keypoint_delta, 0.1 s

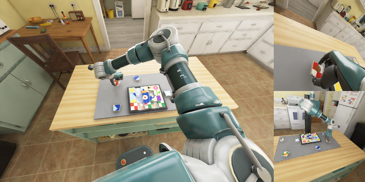R -152 517 457, 0 100 -1, 43 1 90, 27, tips 15 17 124, 16 75 125, 6 44 64, -10 41 58, -22 41 52. Base. Camera 575, 0 81 58, 100 0 0

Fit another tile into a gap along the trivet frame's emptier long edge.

R522500478499501516504501477t501508499i500492499m500501498r500501498l500500500 B500500500
